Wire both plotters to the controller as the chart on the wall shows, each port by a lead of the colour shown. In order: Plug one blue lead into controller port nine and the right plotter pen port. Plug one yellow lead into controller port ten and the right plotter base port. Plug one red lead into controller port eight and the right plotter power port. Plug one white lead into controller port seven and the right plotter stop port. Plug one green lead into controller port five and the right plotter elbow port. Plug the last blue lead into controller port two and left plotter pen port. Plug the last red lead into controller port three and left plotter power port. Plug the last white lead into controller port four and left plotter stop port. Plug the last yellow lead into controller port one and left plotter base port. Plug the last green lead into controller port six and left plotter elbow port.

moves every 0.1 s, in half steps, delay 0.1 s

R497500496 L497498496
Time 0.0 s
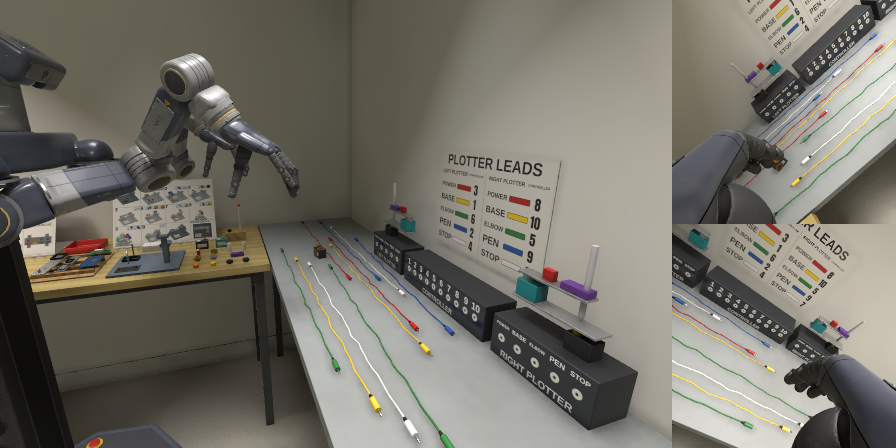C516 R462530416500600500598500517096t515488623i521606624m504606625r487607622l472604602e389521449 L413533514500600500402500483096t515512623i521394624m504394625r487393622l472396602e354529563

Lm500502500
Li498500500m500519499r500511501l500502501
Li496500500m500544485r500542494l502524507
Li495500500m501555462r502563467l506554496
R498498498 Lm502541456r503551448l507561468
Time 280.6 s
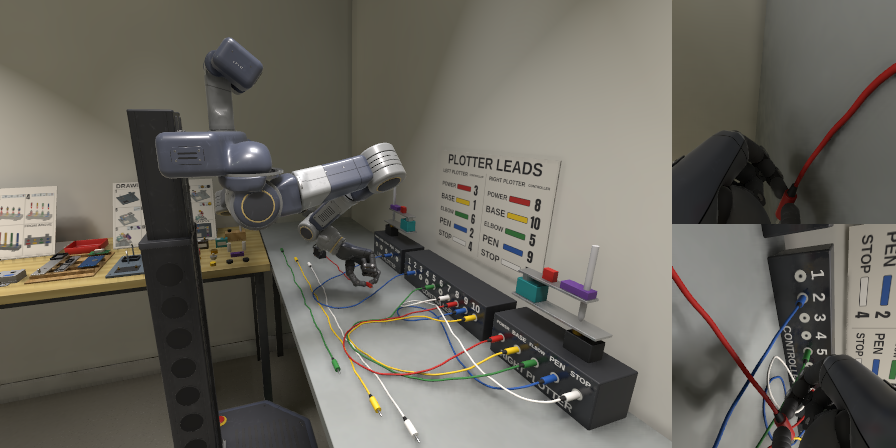C516 R522608467529572437592497539001t518535606i519557608m507545563r490543556l478542551e525523445 L481619646485572568402500478002t521467607i519445608m506455563r490457556l478458551e391571578

R502500489 L499512496
R499498496500500500500
Lt499489493i502511493
R500500498 Lt500487492i503513492
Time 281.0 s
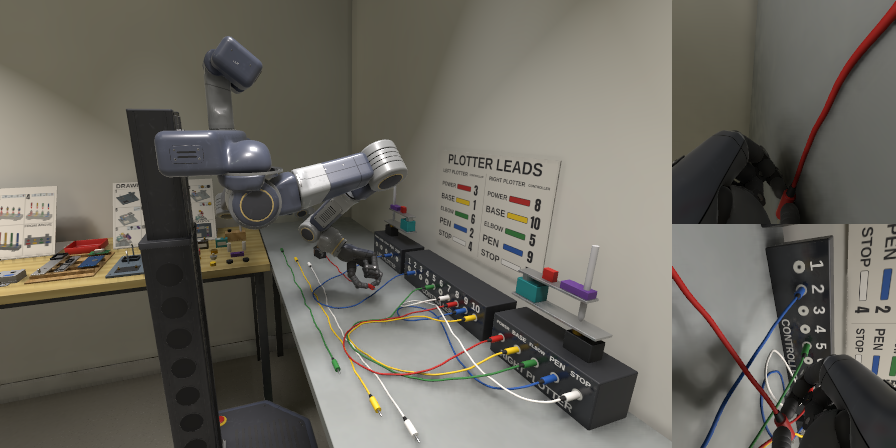C516 R523608464529572437592496539001t518535606i519557608m507545563r490543556l478542551e526521444 L481622645486572568402500479002t521467607i519445608m506455563r490457556l478458551e391573577

Lt500485491i503515490
Lt501483490i502517488
Lt501481488i504519487
Lt502480487i505519486
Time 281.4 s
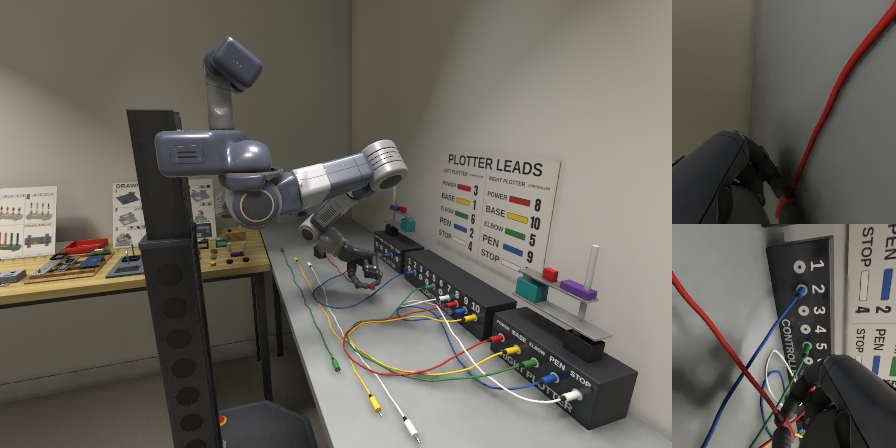C516 R523608464529572437592497539001t518535606i519557608m507545563r490543556l478542551e526521444 L481622645486572567402500479002t519467607i519445609m506455563r490457556l478458551e391573577

Lt500489494i502511493
Lt500500499i500501500
Lt500502500i500499500
Lt500504500i497497500
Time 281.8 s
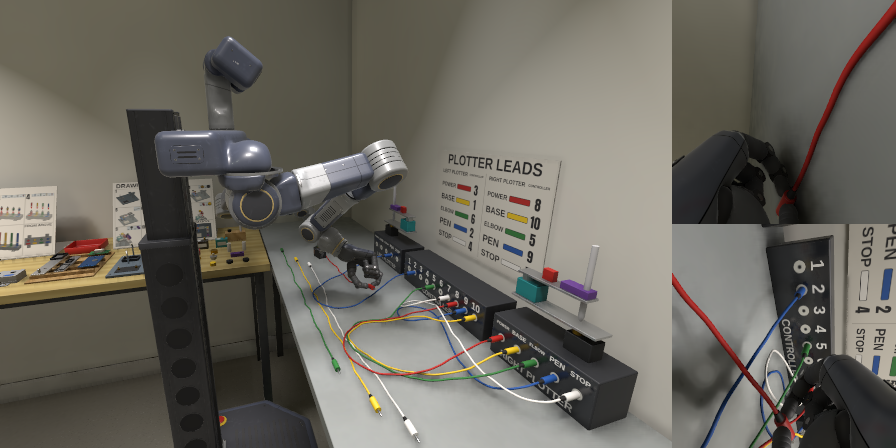C516 R523608464529572437592497539001t518535606i519557608m507545563r490543556l478542551e526521444 L481622645486572568402501479002t519467607i522445609m506455563r490457556l478458551e391573577

L498500498t500504500i499496499
Lt500507500i499490499m500501503r500501502l500501501
Lt499506500i498491499m500501507r500502506l501503503
Li499495500m500502508r500501504l500501504
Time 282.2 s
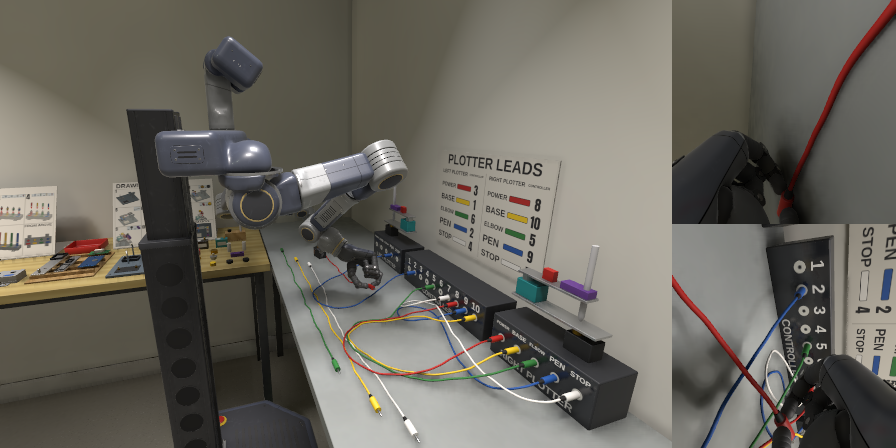C516 R523608464529572437592497539001t518535606i519557608m507545563r490543556l478542551e526521444 L481622645486572567402500479009t519471606i519440608m506455564r490457556l478458551e391573577

L498492498t498502500m500501507r500503504l500501503
L498482498t499499500i500501500r500501505l500499504
L498472498500500498500t500497500m500500503l501501504
L498466500495500497500t500495500l501501504e495470515
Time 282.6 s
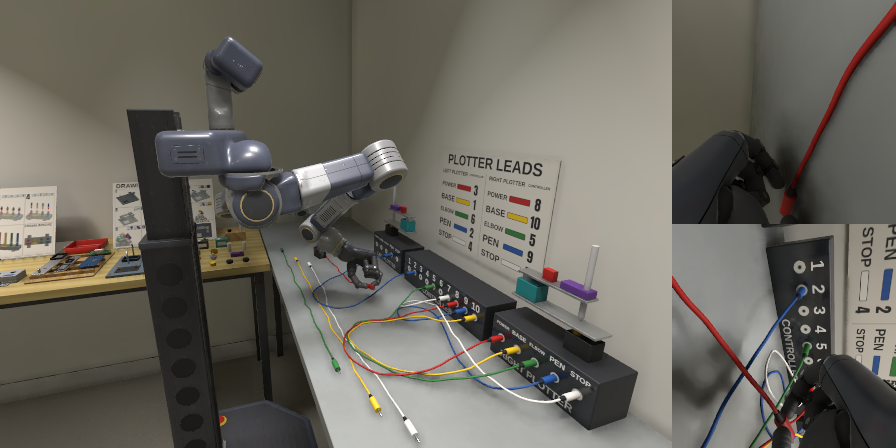C516 R523608464529572437592497539001t518535606i519557608m507545563r490543556l478542551e526521444 L481621645486572567402500479015t517475606i518435608m506457572r490461562l478460555e391572577

L500464500493500495500r500500502e493464518
L500464500493500493500t500498500r500500501
L498474500495500495500
L498486500
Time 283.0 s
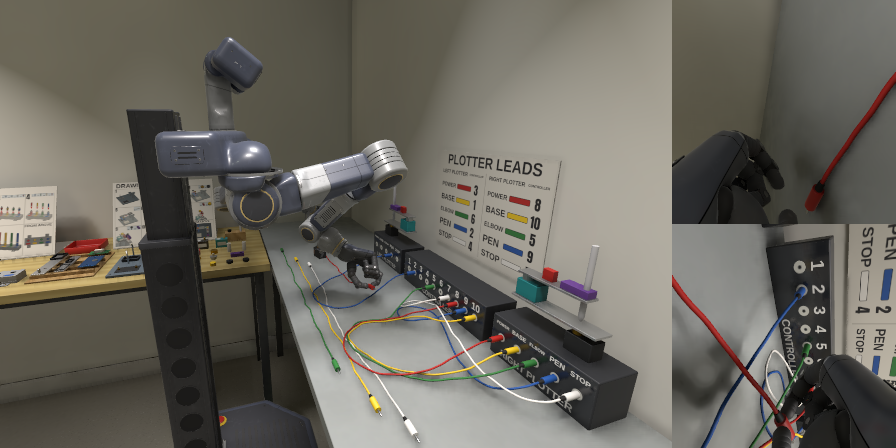C516 R523608464529572437592497539001t518535606i519557608m507545563r490543556l478542551e526521444 L481614645488576564402503479010t517471607i518435608m506457574r490460566l479461559e389566580

hold
hold
hold
L499518496500498498500
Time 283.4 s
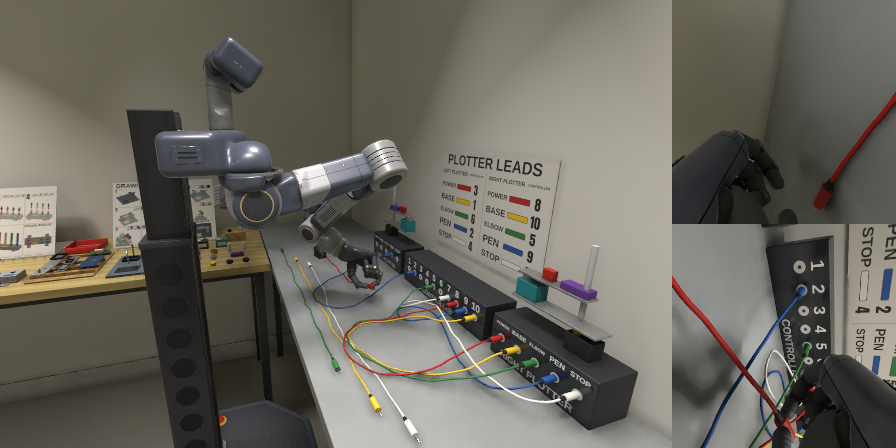C516 R523608464529572437592497539001t518535606i519557608m507545563r490543556l478542551e526521444 L481612645489576563402503479010t517471607i518435608m506457574r490460566l479461559e389564580

L501538496500494498500
L499540496500494500500
L500534498
L500526498500498500500
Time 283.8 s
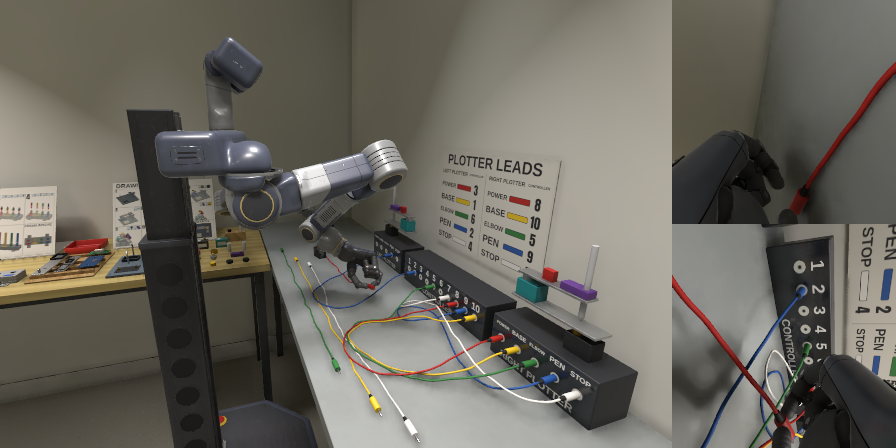C516 R523608464529572437592497539001t518535606i519557608m507545563r490543556l478542551e526521444 L481620645487577563403504476010t517471607i518435608m506457574r490460566l479461559e390570578

L499518496
L499508496
L498504498
hold
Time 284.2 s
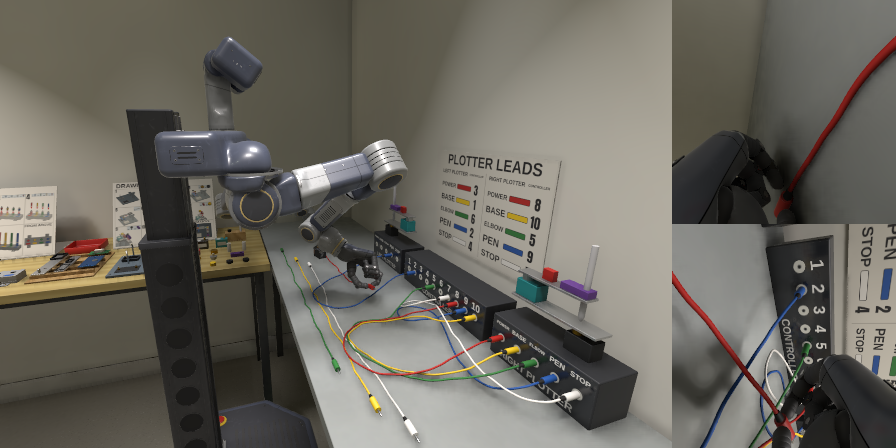C516 R523608464529572437592497539001t518535606i519557608m507545563r490543556l478542551e526521444 L481623645487577563403504475010t516471606i517435608m506457574r490460566l479461559e392573577

Lt502500501
Lt502497500i501504500
Lt501496500i500505500
hold
Li501505500
Lt501498500i501505500
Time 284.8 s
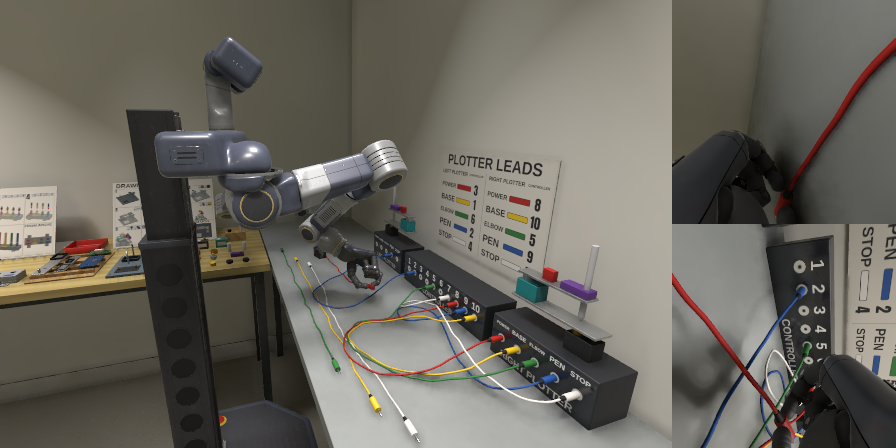C516 R523608464529572437592497539001t518535606i519557608m507545563r490543556l478542551e526522444 L482623645487577563403504475006t517468606i518437608m506457574r490460566l479461559e392573577

hold
Lt500498500i500505500
Lt500497500i500505500
Lt500502500i500501500
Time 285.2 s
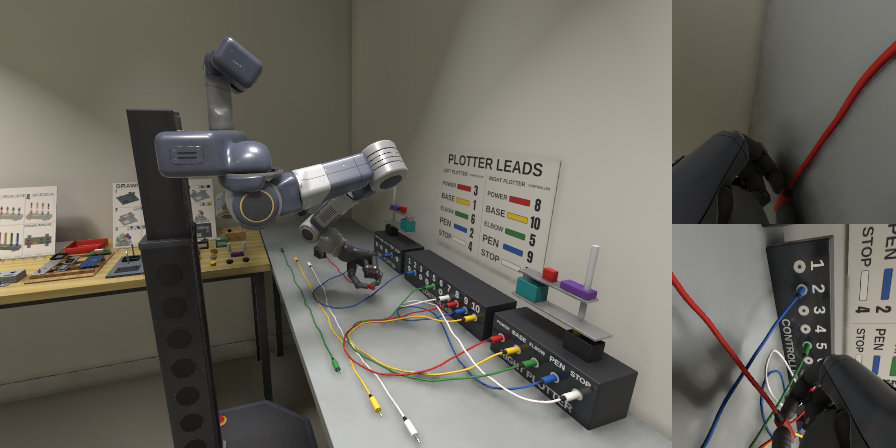C516 R523608464529572437592497539001t518535606i519557608m507545563r490543556l478542551e526522444 L482623645487577563403504475002t517466606i518441608m506457574r490460566l479461559e392573577

Lt501494497i501507496m500499499r500499499l500500499
Lt502487492i503514491m500500497r500500497l501500497
Lt503481489i504518488m500500497
Lm500500497r500500497l501499497
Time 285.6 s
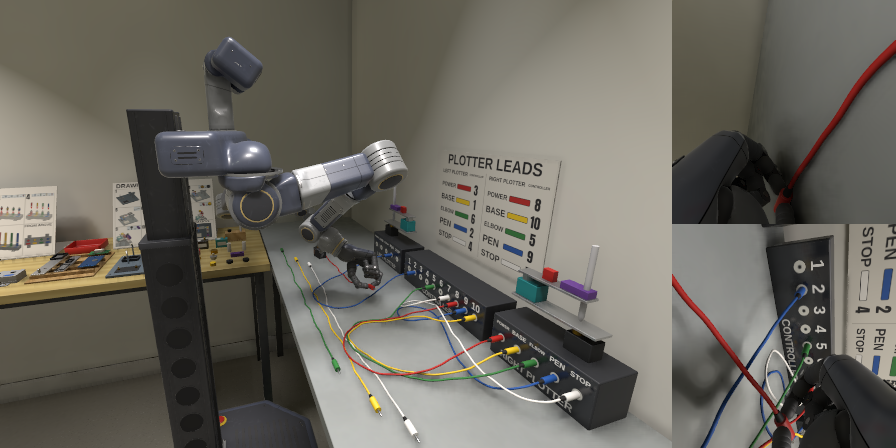C516 R523608464529572437592497539001t518535606i519557608m507545563r490543556l478542551e526521444 L482623645487577563403504475001t517465605i518442607m506457573r490460565l479461558e392573577

L498496498t503481489i504519488m500500497r500500497l501499498
L500488500m500500497l500500498
L506480501502500500500t503483490i504517489m500500497r500500497l500500498
L512474500504500501500t502487492i503513492m500500497l500500498
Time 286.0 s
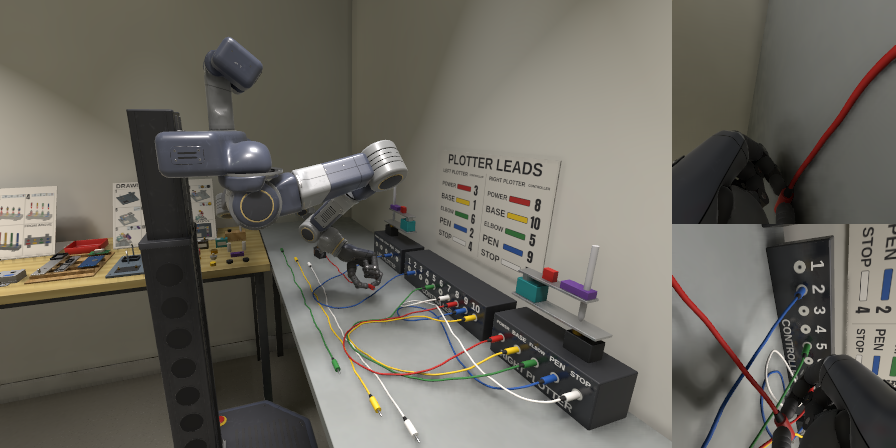C516 R523608464529572437592497539001t518535606i519557608m507545563r490543556l478542551e526522444 L482622645487577562403504475000t517465606i519442608m506457569r490460561l479460555e392572578

L518470499506500501500t501491495i502509495m500500497r500499497l500499498
L522466498506500501500t501492495m500500497r500499497l500499498e515488515
L522464498507500503500m500500497l500499498
L520462498507500503500m500499498r500499498
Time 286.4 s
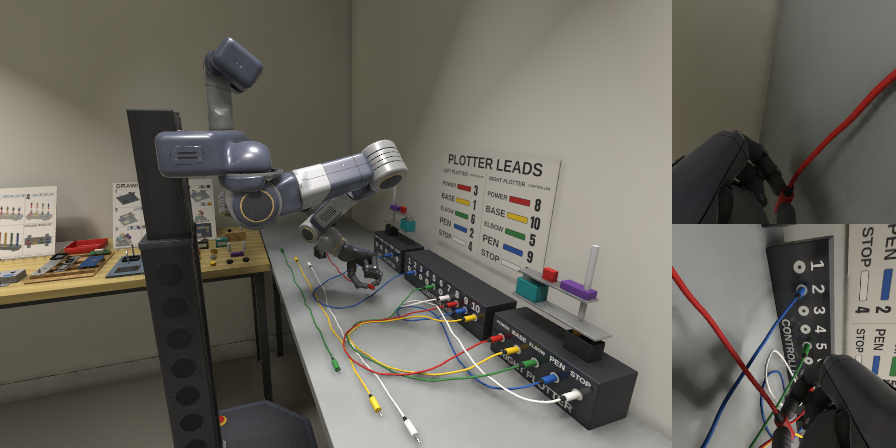C516 R523608464529572437592497539001t518535606i519557608m507545563r490543556l478542551e526521444 L486616646486575565403504475000t518465606i519442608m506457565r490459558l478460552e394571580

L518466497506500501500
L515470495
L507482495m500499500r500498500l500499500
hold
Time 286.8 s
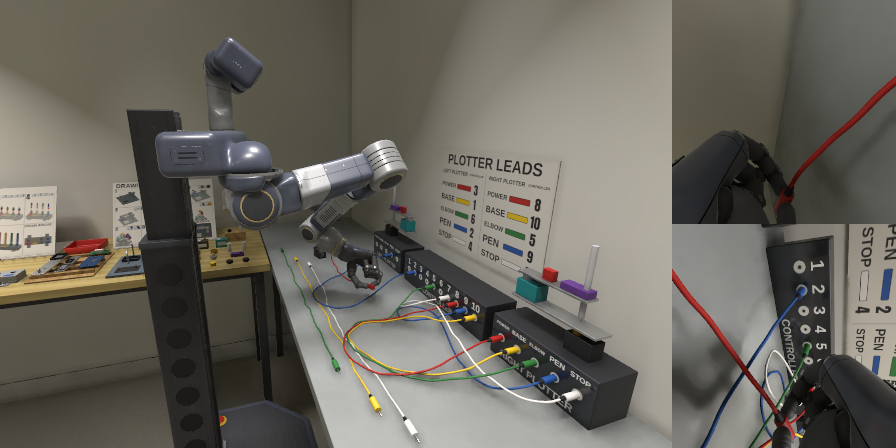C516 R523608464529572437592497539001t518535606i519557608m507545563r490543556l478542551e526521444 L490609646485572568403504475001t518465606i519443608m506456563r490459556l478459551e397568583

hold
hold
R508496480495496495500 L506496478500506498500
R521494461491492487500 L514492455498512498500
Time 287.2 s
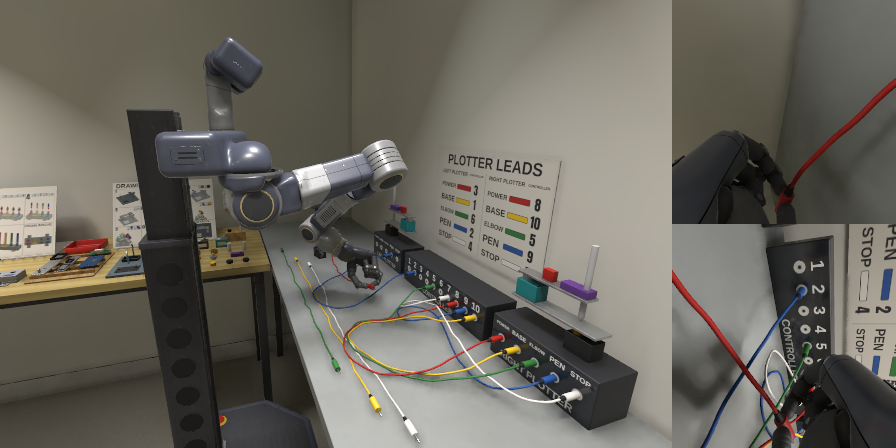C516 R523608464530571437592496539001t518535606i519557608m507545563r490543556l478542551e526521444 L490608645486572568403504476001t518465606i519443608m506455563r490457556l478458551e397568583

R532492445491488483500e503488483 L521490433497518496500
R541492431491486485500e502480471 L527490417497522496500
R544494422493486487500e504476460 L529490409496526499500
R545494420495486487500e510492439 L528494405496528499500
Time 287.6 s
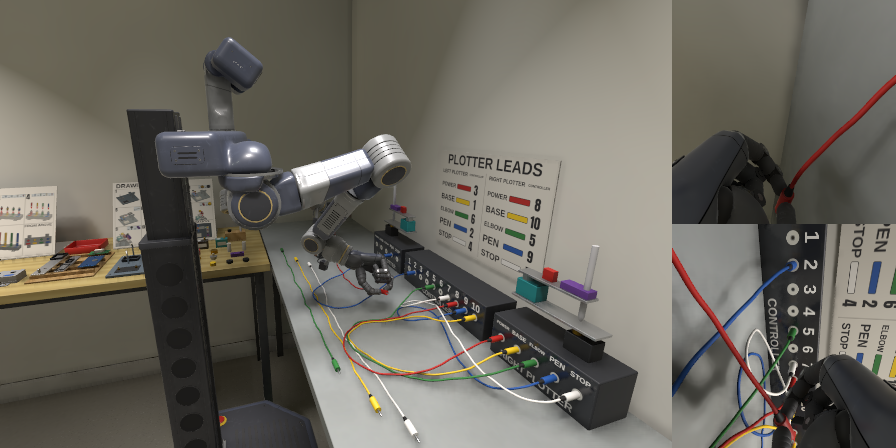C516 R532606451543562435587490548001t518535606i519557608m507545563r490543556l478542551e526519440 L496606629498573568401506491001t518465606i519443608m506455563r490457556l478458551e395569581

R543496420498484488500e520522382 L527496407496530499500t501490495i502509494
R541498419498482490500t501510494i501491494e513546326 L529496407494532501500t500491496i501509495r499500499
R538498421500482492500t502513493i502489493e485550301 L527494409494530501500
R534498426502482491500t502515491i502487492e452542297 L525494411496530501500t501491495
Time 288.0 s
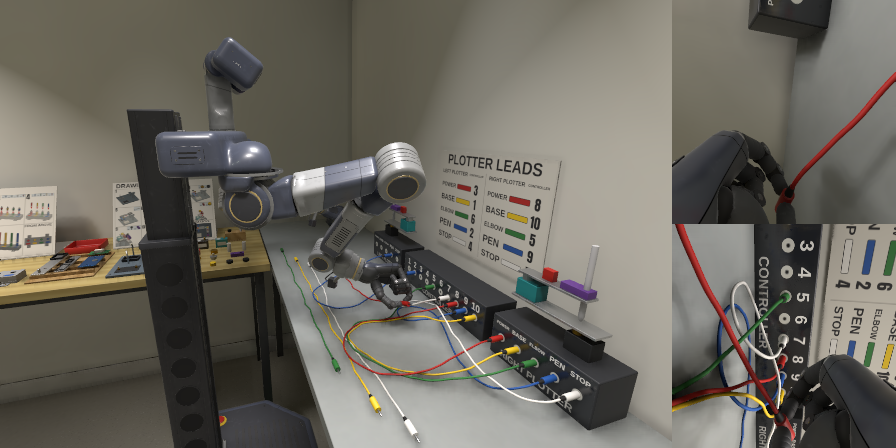C516 R542605433556557440579484559001t518535606i519557608m507545563r490543556l478542551e529522414 L504606609513576564401506514001t517465606i519443608m506455563r490457556l478458551e393567582

R534496432505480493500t502517490i502485490e418526308 L524498414496532503500
R536494434505478495500t503518489i500483488e391504330 L526498413496534503500e525466524
R536496436505476495500t503519488i502482487e382484364 L526498413497534505500e529464525
R535498438508474498500e389464403 L525498418497532505500
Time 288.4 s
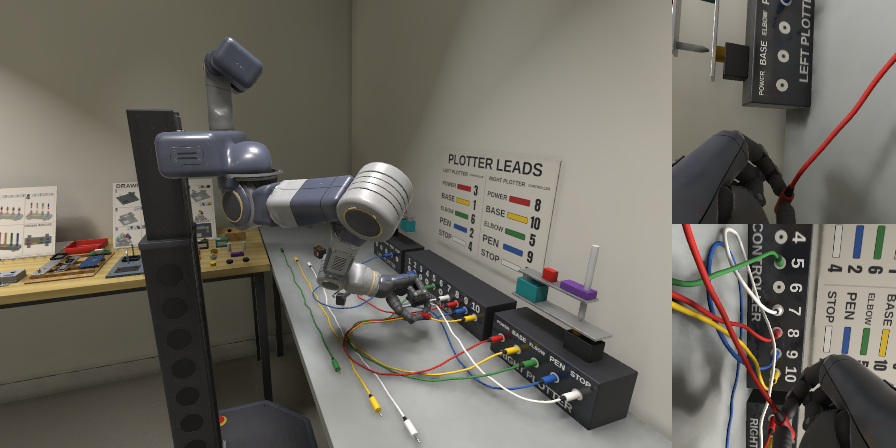C516 R551604419566556451569479569001t518536606i518558608m507545563r490543556l478542551e513527372 L510605589527578557408504538001t517465606i518443608m506455563r490457556l478458551e396562585

R530498445509472502500i504482488e399458434 L522498426497530505500
R526498458509474504500e413468452 L521498431497528507500
R520498478507474507500e430484465 L519500439499526506500
R511498504508474509500e446500474 L517500450501524504500
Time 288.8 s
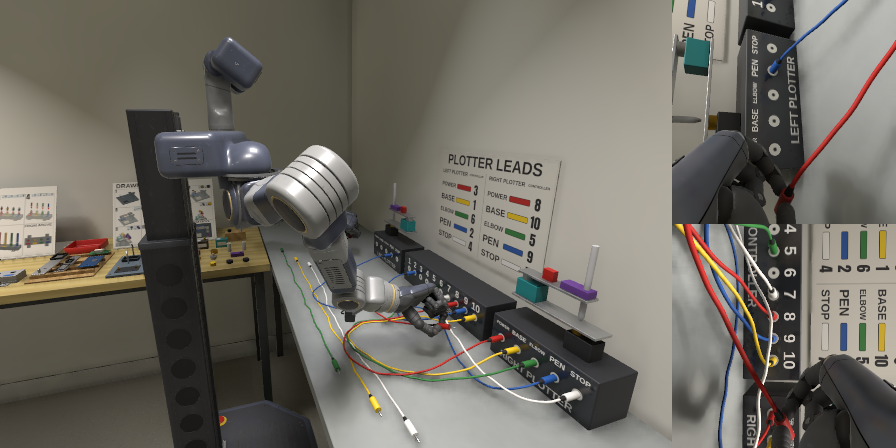C516 R558605409573560468555476580001t519536607i518558608m507545563r490543556l478542551e491520356 L516605572535580549418501558001t517465606i518443608m506455563r490457556l478458551e404556590

R503498526508474511500e457512478 L513500463501522504500
R498496541506472511500t502517488i504484489r500500499e466526484 L508500476501520504500
R494496552506470511500t501516490i503486491 L506500487501520504500
R492496561506470511500t501514491i503487492 L506500489501520504500
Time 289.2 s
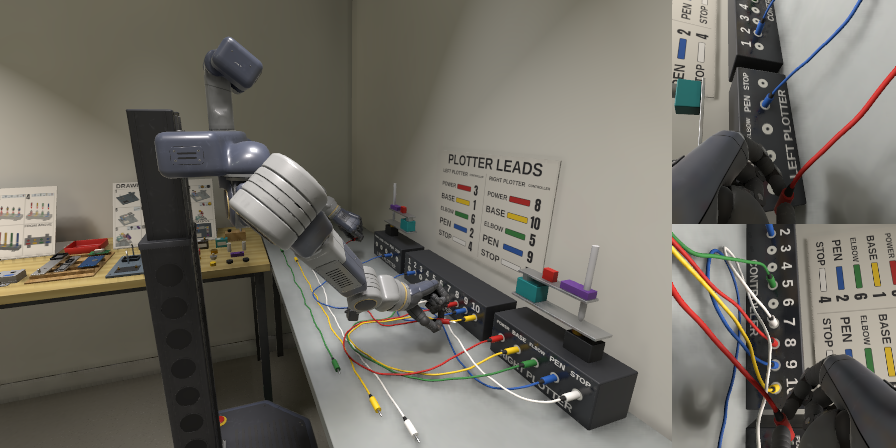C516 R558605416573567486539476589001t519535607i518558608m507545563r490543556l478542551e481522351 L519606564540581543429498571001t517465606i518443608m506455563r490457556l478458551e411549594

R488496572505470513500t500512493i502489494l501500499 L505500493501520504500
R483498581505470513500t500508495i501492496e533512512 L505502493500520502500
R481498589502470512500 L505504495500520502500
R478498596500470510500i502492495 L503504495500518500500
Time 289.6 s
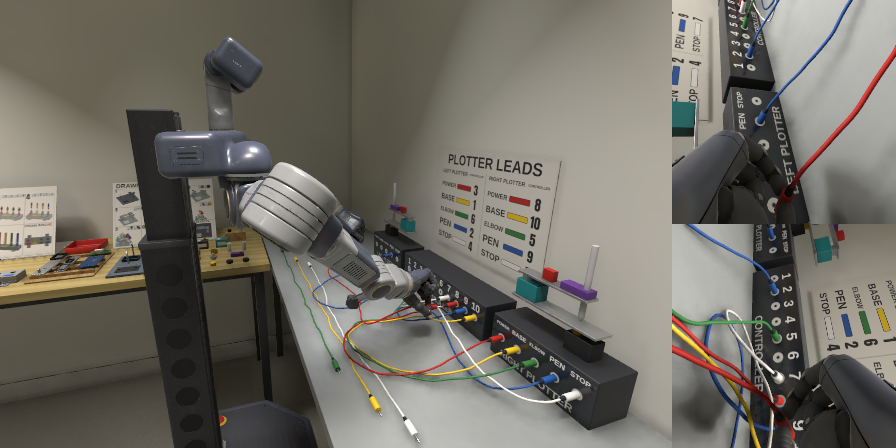C516 R555605434567574505520476595001t518535606i518558608m507545563r490543555l478542550e484525352 L521606562545581537441495581001t518465606i518443608m506455563r490457556l478458551e417538595

R476496598500470508500 L506502499500518498500
R476496596500472508500 L506502501500518498500
R479498592500474508500 L506504501500516498500e502516502
R482498585499474504500 L506506501500514498500
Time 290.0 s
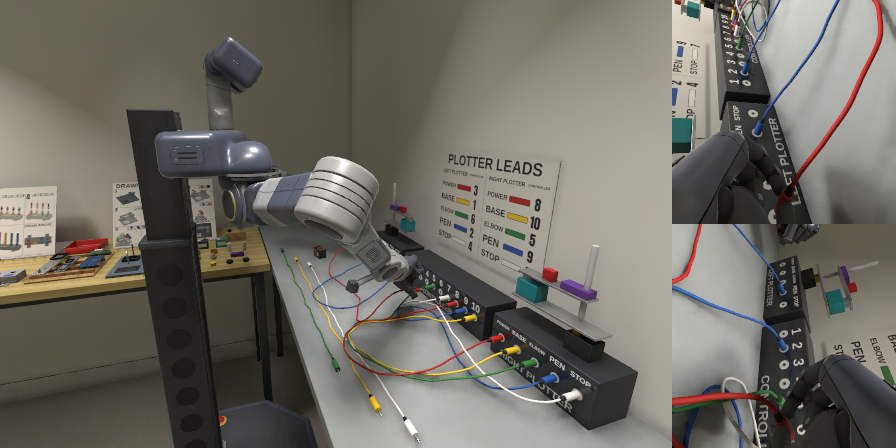C516 R550605456559579518500478597001t518535606i519558608m507545563r490543555l478542550e499524360 L523607562550581531452496588001t518465606i518443608m506455563r490457556l478458551e418537595

R486500576498476502500 L510506500499516496500
R493502571496478503500 L510506500497514494500
R497508566496480501500 L509506502497512494500
R503512556498484498500 L511506504497512494500
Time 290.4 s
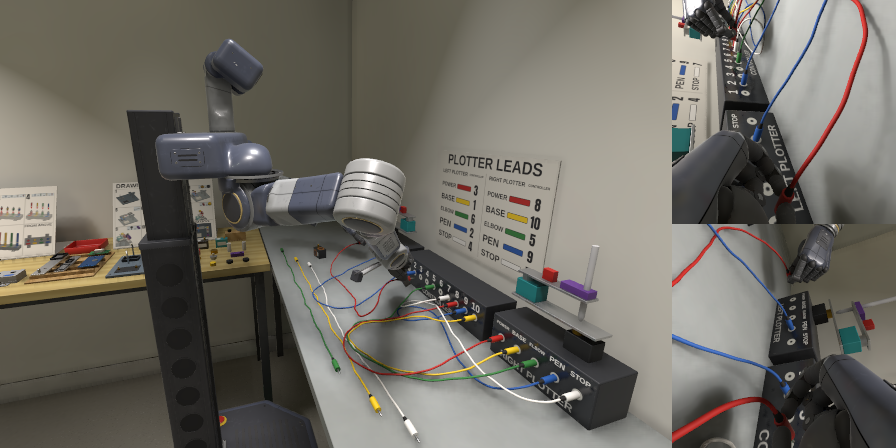C516 R548605473553581526483480596001t518535606i519558608m507545563r490543555l478542550e511525370 L525609562555580524462499593001t518465606i518443608m506455563r490457556l478458551e418545595

R509514545498486498500l500500501 L511506502495512495500
R513514534497488496500 L511506502495510495500
R517516525497490496500e509560506 L511506502495508497500e503520495
R522518520500492498500e500578498 L511506502498506498500e515516495
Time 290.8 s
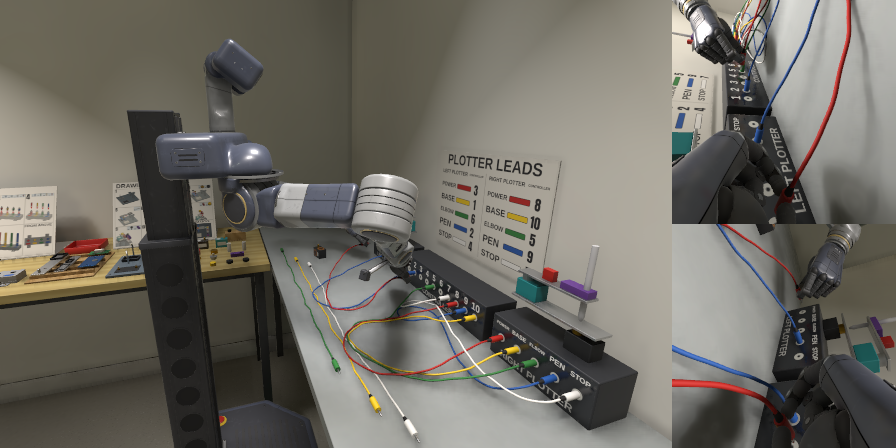C516 R550608482551581529474482595001t518535606i519558608m507545563r490543555l478542551e517531378 L528610563560578517469503595001t518465606i518443608m506455563r490457556l478458551e417555593

R523516512500496500500t501510495i501491495e498564500 L511506502500506500500e518512497
R509508504t501512493i501489493e498532502 Le508508498
Rt501509495i501492495e500508502
R498498498502500500500e500504502
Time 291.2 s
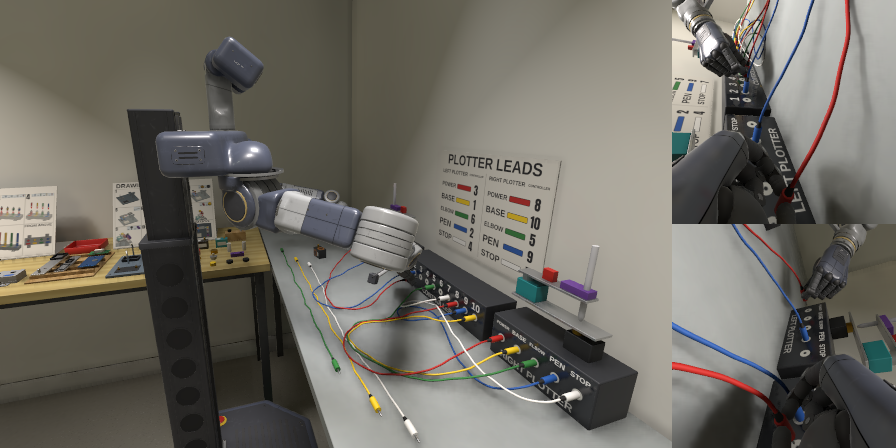C516 R554612486550581531470483594001t518535606i518558608m507545563r490543555l478542551e517543378 L530612563561578514474504596001t518465606i518443608m506455563r490457556l478458551e420558592

hold
hold
hold
hold
R504496501498498502500 L504498501500500502500
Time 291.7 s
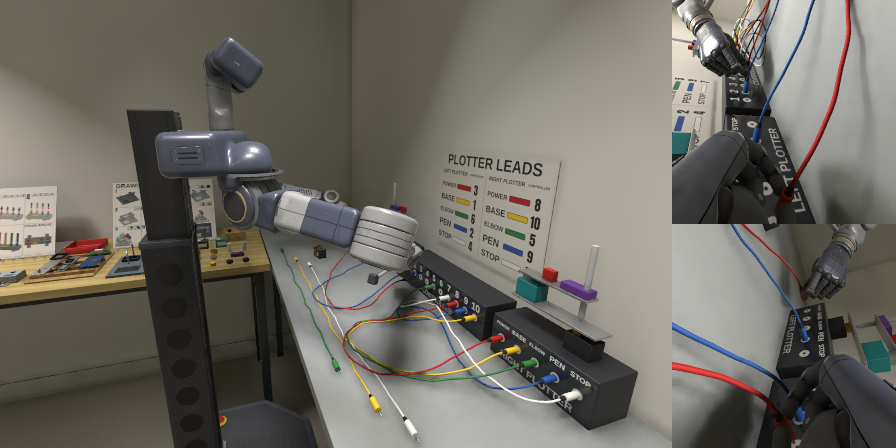C516 R554612486550580532470482594001t518535606i518558608m507545563r490543555l478542551e517544378 L530611563561578514473504596001t518465606i518443608m506455563r490457556l478458551e420558592

R509496504497496507500 L511498504499502506500
R509498504 L513500504t500492496
R509500502 L511500502
R506498501 L506498501
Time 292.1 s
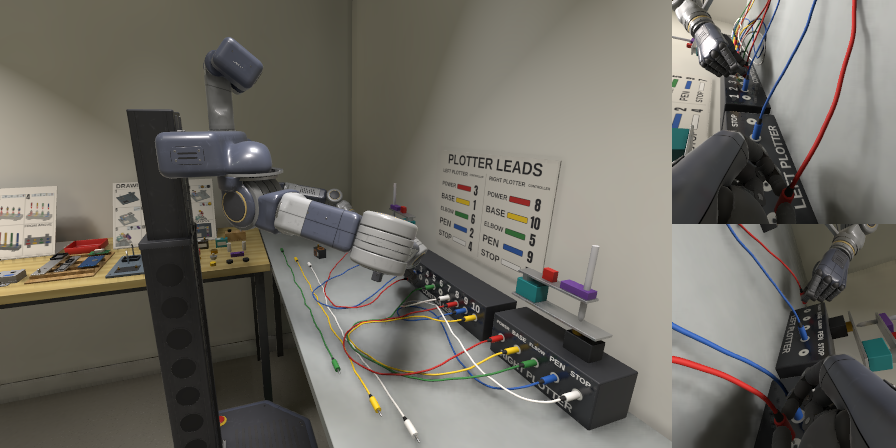C516 R556612486547582531468483593001t518535606i518558608m507545563r490543555l478542551e518546378 L532612564558580513474503597001t518465606i518443608m506455563r490457556l478458551e423557593

R506496501 L506496501
R506498501 L506498501
R507500503 L506498501
Ri502491495 L504498501
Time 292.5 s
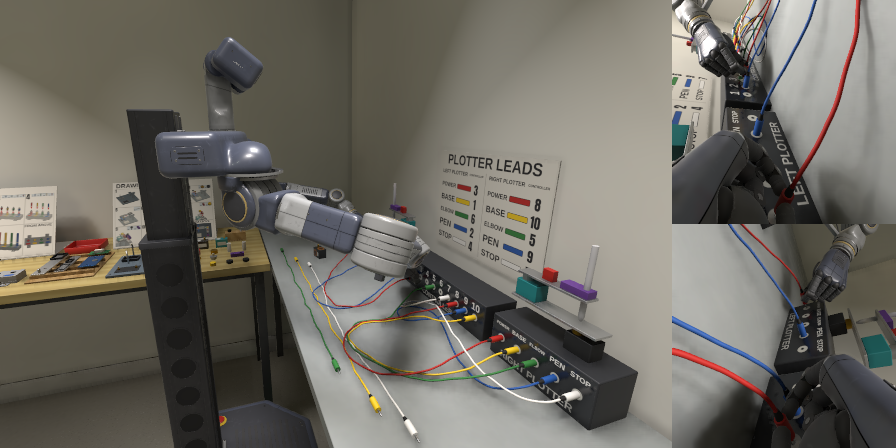C516 R558611487547582531468483593001t518535606i518558608m507545563r490543555l478542551e518547379 L534611565558580513474503597001t517465606i518443608m506455563r490457556l478458551e425558593

Rt500512493i502489494
Rt500514492i503487493 Lt501489494i503511493
Rt500516490i503486491 Lt501487493i503513492
Rt501518489i504484490 Lt501485492i502514491
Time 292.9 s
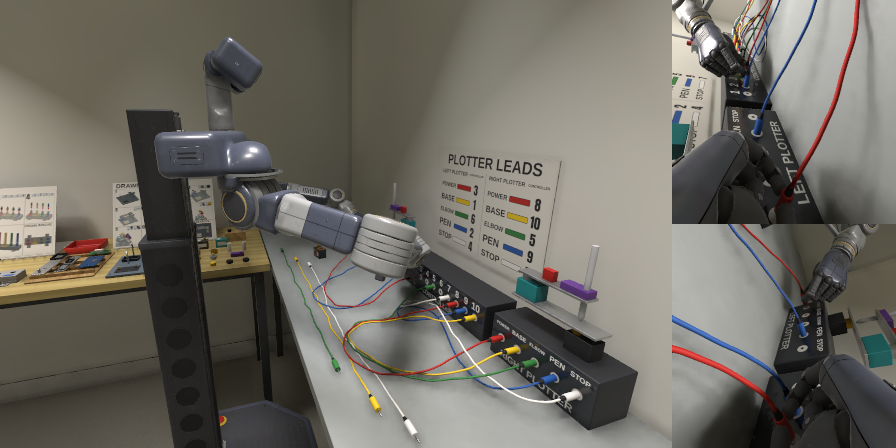C516 R558612487547582531468483593001t519535606i518558608m507545563r490543555l478542551e518547379 L534611565558580513474504597001t518465606i520443608m506455563r490457556l478458551e425558593

Rt501520487i504482488 Lt502483491i500515490
Lt503481488i504517487
Lt503480487i504518487
R504498499 L502500500
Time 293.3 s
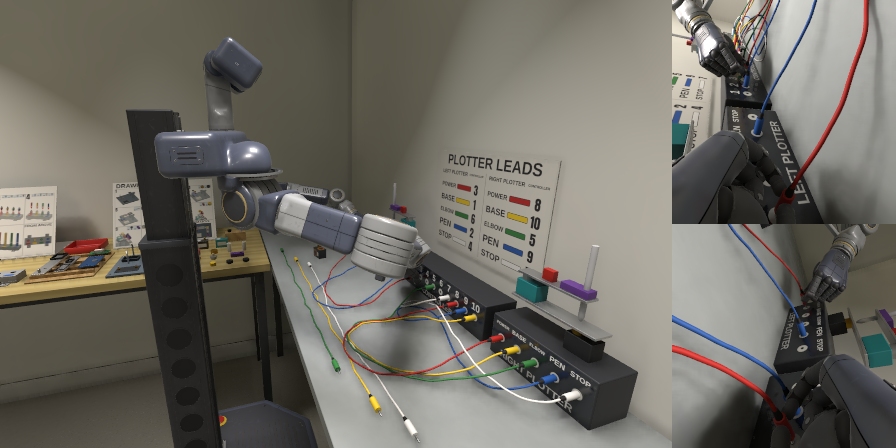C516 R558612487547582531468483593001t519535606i518558608m507545563r490543555l478542551e518547379 L534611565558580513474504597001t517465607i518443608m506455563r490457556l478458551e425558593

R506498499
R510500498 L504500501
R512500500 L508500500
R514498499 L511500502
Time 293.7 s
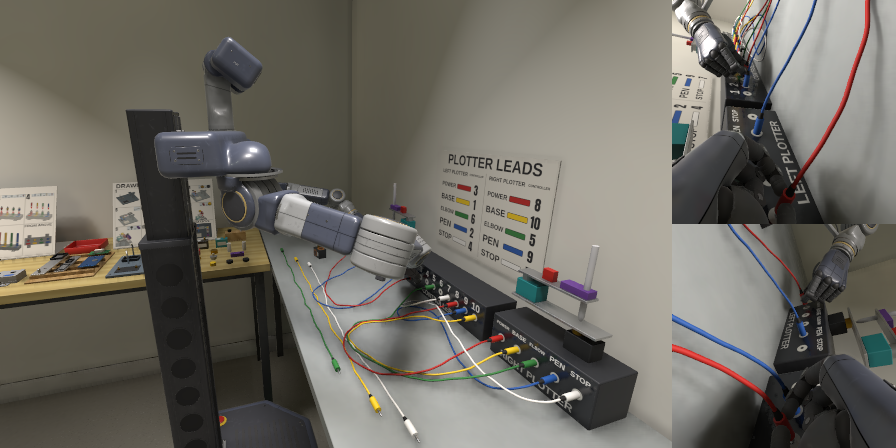C516 R558612487547582531468483593001t519535606i519558608m507545563r490543555l478542551e518548379 L534611565558580513474504597001t518465607i519443608m506455563r490457556l478458551e426558593

R512498500 L511500504
R512500500
hold
L504500501
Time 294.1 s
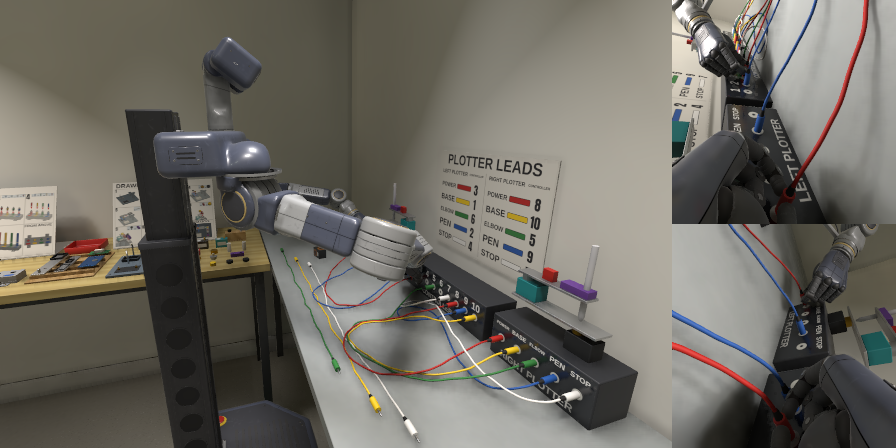C516 R559612487547583532468483593001t519535606i519558608m507545563r490543555l478542551e518548380 L536611565558580513474504597001t518465607i519443608m506455563r490457556l478458551e427558593

hold
Rt500515491i503486492 Lt501484491i503514491
R504498499t500505497i501495497 L502500500t500494497i501505497e502492502
R498498498500500500500t500499500i500501500 L498500498t500501500i500499500
R491500498500500500500t500498500i500502500 L491500498499498504500t500502500i500498500
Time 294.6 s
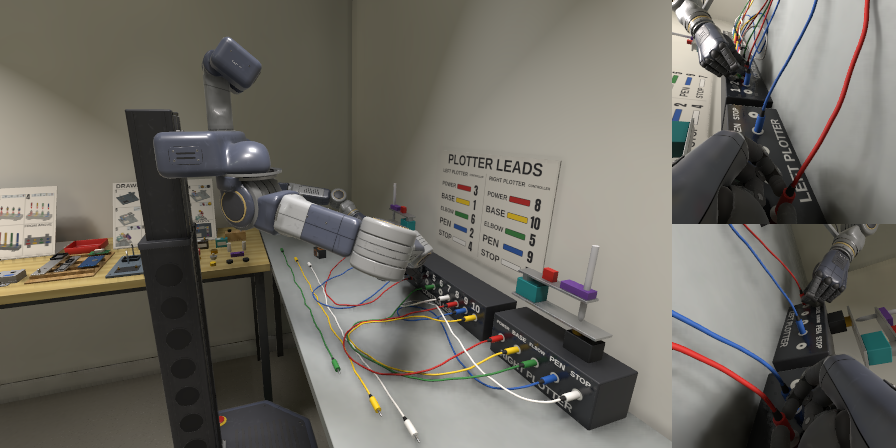C516 R559612487547582532468482593001t519535606i518558608m507545563r490543555l478542551e518548380 L536611565558580513474504597001t518465607i518443608m506455563r490457556l478458551e427557593

R485502497500504500500t500496501i500504500 L485500495498496511500t500504500i500496500
R478502494i500503500 L476500492496494513500
R475502495500504500500t500499500 L474502491496494511500i500497500m500501502r500501501l500501501
R483502495i500501500m500499503r500498502l501499502 L483500495t500499500m500501505r500501502l500500503
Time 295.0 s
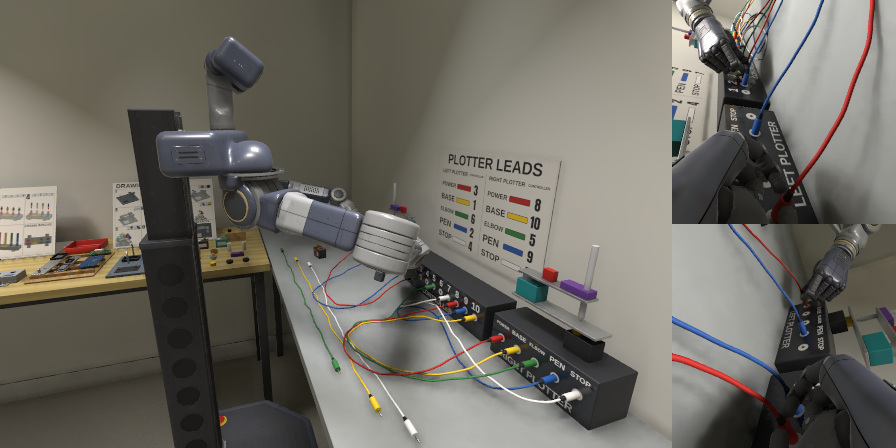C516 R557612487547583531470482594006t519532607i518561607m507545563r490543555l478542551e518545379 L533612564553584513471503596007t518469606i519440608m506455563r490457556l478458551e426554594

Rt499500499m500499505r500498504l501498503 L493500497498500502500i499499500m500502507r500502506l500501504
Rt499500500m500500506r500497505l501497504 L500500498m500501507r500501504l502503504
Rm500500506r500499506l500499505 Lm500500506r501503504l501502505
Rt499504500i500496500m500499507r500499507l501499506 Lt499496500i500504500m500499504r500501506l501501505
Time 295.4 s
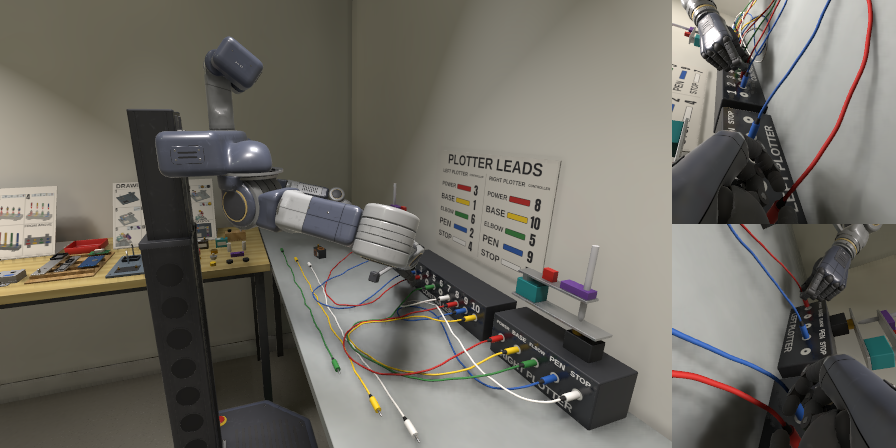C516 R555612486548582530471482594006t518532606i518562607m507544567r490541559l478540554e518543379 L531612563550586512470504595006t518468606i518438608m506457570r490459560l478460555e425554594

Rt499505500r500500505 Lt499495500i500505500r500500505
Ri500496501 Li501505500
Ri500495500 Lt500498500i501505500
Ri500495500 Li500505500
